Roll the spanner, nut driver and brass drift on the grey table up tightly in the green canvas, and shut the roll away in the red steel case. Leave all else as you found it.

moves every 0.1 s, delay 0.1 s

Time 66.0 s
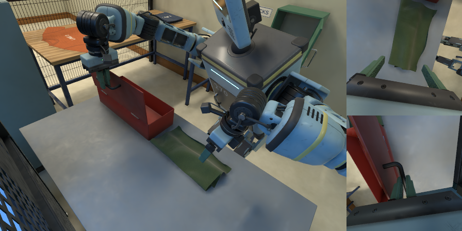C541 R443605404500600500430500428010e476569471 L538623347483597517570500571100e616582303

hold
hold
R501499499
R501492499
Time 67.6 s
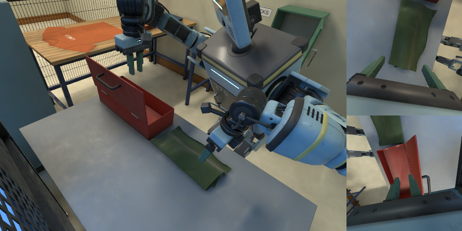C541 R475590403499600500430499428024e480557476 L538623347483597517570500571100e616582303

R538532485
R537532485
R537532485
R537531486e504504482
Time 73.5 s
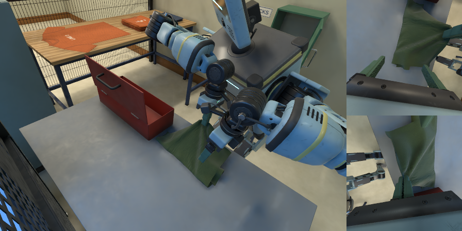C541 R538628385493599492430489430002e492562446 L538623347483597517570500571100e616582303

R505490505
R509502509501500499500
R510513510502500498500e501501498
R511521510504500497500
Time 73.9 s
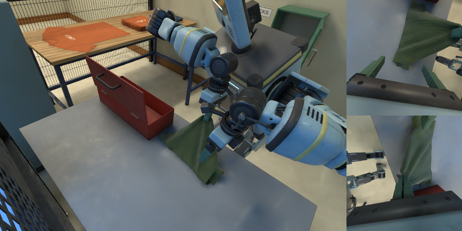C541 R541626387492599492430489430002e493560447 L538623347483597517570500571100e616582303

R510526510504500496500
R508528509504500496500
R507527507504500496500
R506525505503500496500
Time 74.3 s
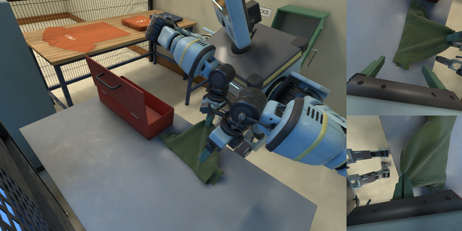C541 R545637391498600498430497429002e492564444 L538623347483597517570500571100e616582303

R504523504503500497500
R502518502502500498500
R501511501501500498500
R501505501
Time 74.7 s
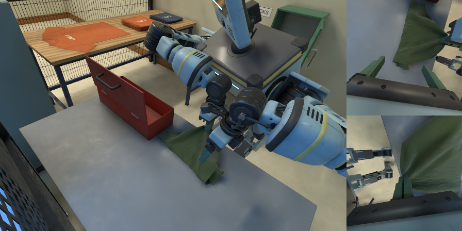C541 R546647393502600502430503429002e491571442 L538623347483597517570500571100e616582303

hold
hold
hold
L500506501
L499514502
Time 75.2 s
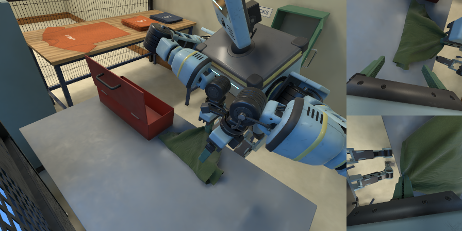C541 R546647393503600502430503429002e490572442 L538623347483597517570500571100e616582303

L499524504
L499532505
L499537506
L498537506e496510498
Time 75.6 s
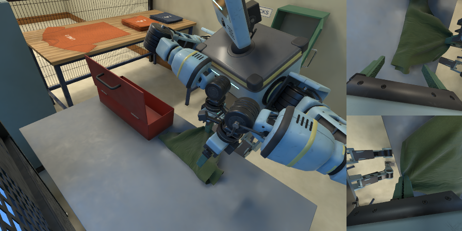C541 R546647393503600502430503429002e490572442 L538634349484597517570500571100e615585303

L499533505
L499527503500500501500
L500522501
L500519500
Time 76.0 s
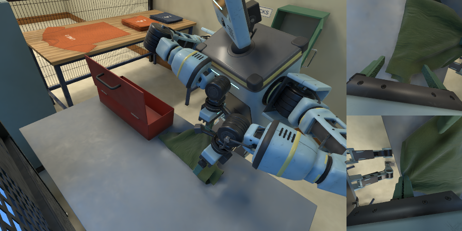C541 R546647393503600502430503429002e490572442 L537648351483597517570500571100e614590302

R500501500 L500514500
R499502499 L500508500500500500460
R498503498 L500504500500500500460
R497505497 L500501500500500500460
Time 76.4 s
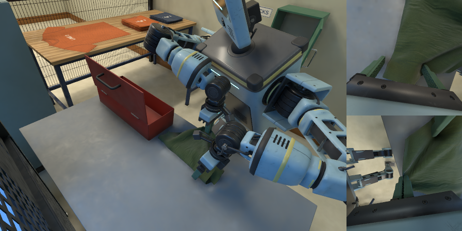C541 R546648393503600502430503429002e490572442 L537655351483597517571500571092e613593302

R495506496 L500500500500500500490
R494506495 L500500499500500500490
R494506494 L500501499500500500490
R494506494 L500500500500500500460
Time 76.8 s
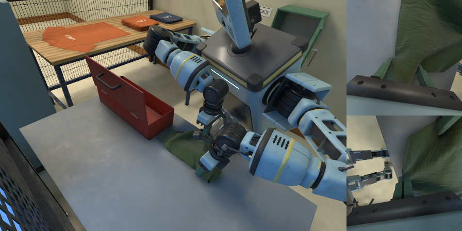C541 R544650391503600502430504429002e490574441 L537655351483597517571500571062e613593302

R495505495 L500500500500500500490
R497504497 L499500500500499500490
L499500500500499500490
L500500500500500500490
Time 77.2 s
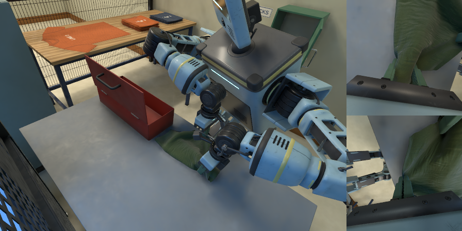C541 R542652389503600502430504429002e490576441 L537655351483597517570500571036e613593302

R500500500 L500500500500500500490
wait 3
R500500500500500500514
hold
hold
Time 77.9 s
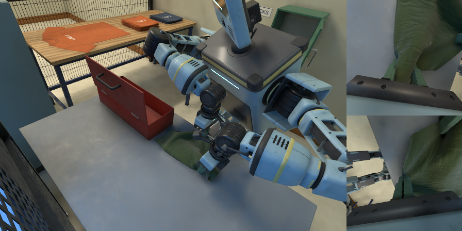C541 R542653389503600502430503429002e490576441 L537655351483597517570500571036e613593302

hold
R499497501
R498493502498500499500
R494487502496500498506
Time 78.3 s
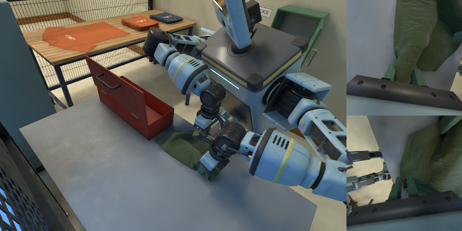C541 R542652389503600502430503429016e490576441 L537655351483597517570500571036e613593302

R489481502494500497500
R484478498493500496520e486491525
R477479491493500495500
R471482483493500494537
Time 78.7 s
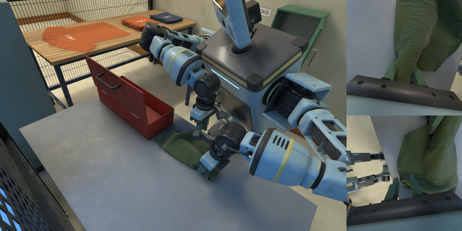C541 R537644389507600494430501429036e484573449 L537655351483597517570500571036e613593302

R467486477494500494500
R466489475495500495540
R467491475495500495529
R473495480495500496525
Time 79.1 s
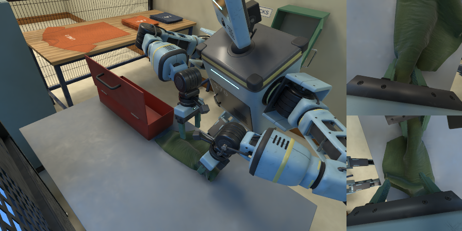C541 R524638380516598485430500429084e479577456 L537655351483597517570500571036e613593302

R480500486496501497500
R488504491
R496505496499500500500
R500505499
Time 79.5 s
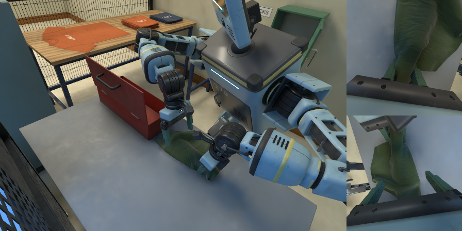C541 R514637373521596480429500429109e477581456 L537655351483597517570500571036e613593302

hold
hold
hold
R500504500
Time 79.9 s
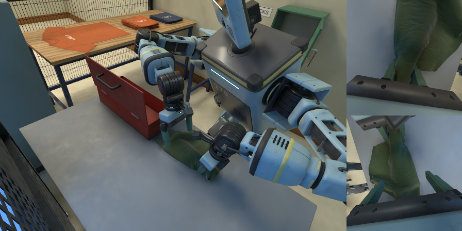C541 R514638373521596479430500429109e477582456 L537655351483597517570500571036e613593302

R500508500
R501515501e500504498
R501519501
R501522501
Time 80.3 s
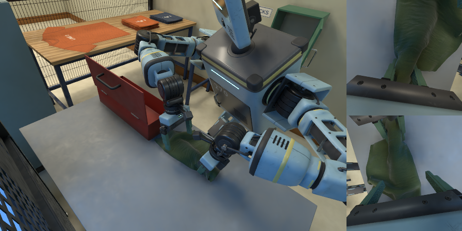C541 R515643373520596479430500429109e477583456 L537655351483597517570500571036e613593302

R500522500
R500520500
R500516500
R500512501
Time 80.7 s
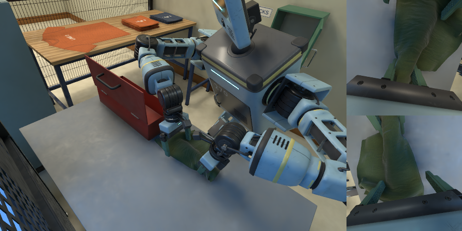C541 R515652373521596479430500429109e476588455 L537655351483597517570500571036e613593302

R500507500
R500503500
R500501500
R500500500500500500460
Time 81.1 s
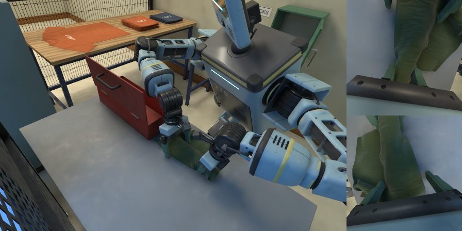C541 R515655373520596479430500429109e476590455 L537655351483597517570500571036e613593302

R500500500500500500460
R500500500500500500460
R500500500500500500460
R500500500500500500490
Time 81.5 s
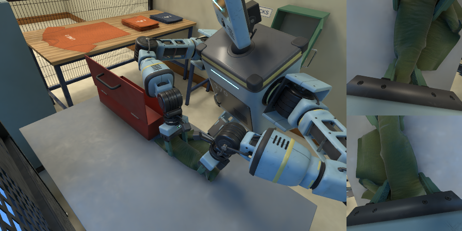C541 R515655373520596479430500429070e476590455 L537655351483597517571500571036e613593302

R500501501500500500490
R500501501500500499490
R500500500500500500490
R500500500500500500490
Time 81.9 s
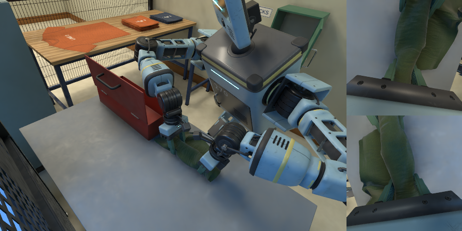C541 R515655373521596479430500429048e476590456 L537655351483597517570500571035e613593302

R500500500501500500490
R501501500501500500490
R501501500500500500490
R501501501500499499490
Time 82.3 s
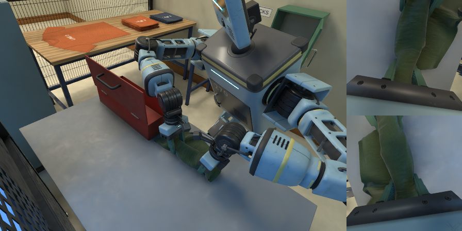C541 R514655373520596479429499429046e476590455 L537655351483597517570500571035e613593302

R501502501
hold
hold
hold
R501500501 L500498500
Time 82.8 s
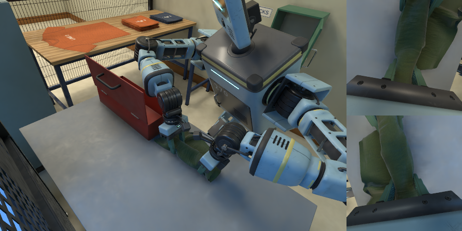C541 R514654373520596479429500429045e476590455 L537655351483597517570500571035e613593302

R501496501 L500494500
R501491501500500500490 L500489500e500493500
R500486500500500500490e500494502 L500485500e501491501
R500484500500500500490e501491500 L500484500
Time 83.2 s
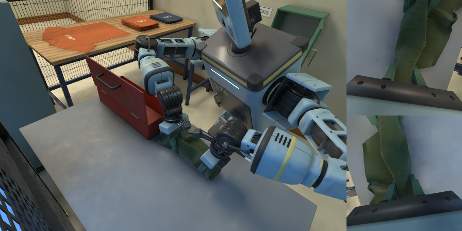C541 R515651373521596479429500429029e476589456 L537652351483597517570500571034e613592302

R500485500500500500490e500491500 L500485500
R501487500500499500490e500493500 L500488499
R501491501500499500490e502495499 L499492499500500500490
R501495501500499500490 L499496499
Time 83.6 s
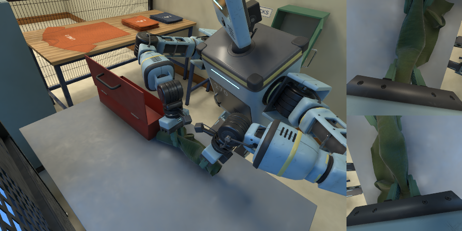C541 R514646373520596479429500430021e477585456 L538646351483597518571499571032e614589302

R502498501500499500490
hold
hold
hold
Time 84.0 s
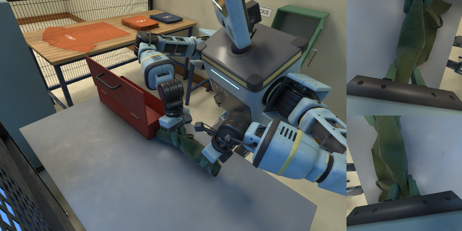C541 R514645373520596479429499430021e477584456 L538645351484597518571499570032e614589302

hold
R501492503 L499493500
R501483505 L499484502
R501471507 L499472505499499501500
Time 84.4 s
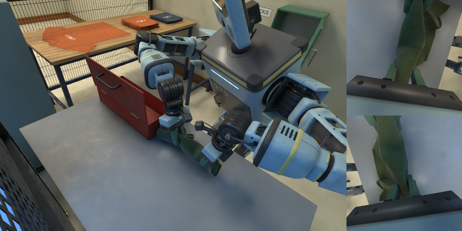C541 R514643373520596479429499430021e477584456 L538643352484597518571499570032e614589302

R501462509 L499462507e497481503
R500456512 L498457509
R498455515 L496456512
R493459521500498501500 L491460518499499502500
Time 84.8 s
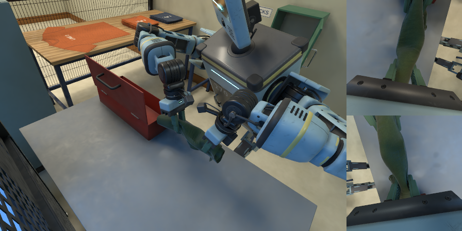C541 R514627377520596478429499430021e477577460 L537627356483597517571500570032e612582303

R487465528498498502500 L485466525498499503500
R480472535497498502500e493487540 L478473532497499503500e466472514
R475480539497498503500 L473480536496499503500e459471519
R470487540498499503500 L468487536497499504500e456477522
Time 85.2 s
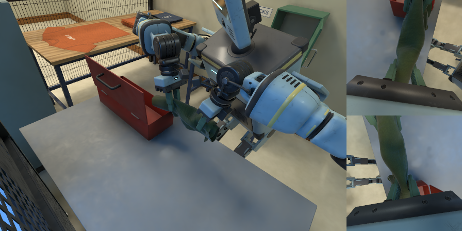C541 R507613389517595475429494430021e475570473 L530614368480597514571505570032e600572307

R466493539498499502500 L464493535498498504500e456482524
R463497537499498502500 L462497534498498503500e456485527
R462499537499498502500 L461499534498498503500e457488530
R462499537498498502500 L460500534498498503500e459490532
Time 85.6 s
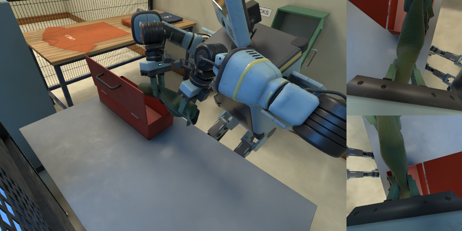C541 R491611405513595472429489430021e471571493 L514611384477597510571510570032e581563318

R463499536498498502500 L460499534498498503500e462492534
R462500536499498502500 L460499534498498503500e464494536
R462500537499498502500 L459500534498498504500e466496538
R462500536498498502500 L460500533498499504500e469498539
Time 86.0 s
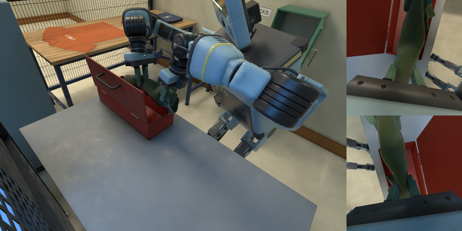C541 R474611420511594469430485430021e471577510 L497611399474596507570514570032e563560332

R464501533498498502500 L462501531498498504500e473500538
R470504526498499502500 L467504523498498504500e479502532
R477506517498499503500 L474506514498499504500
R486507508 L483507505498499503500
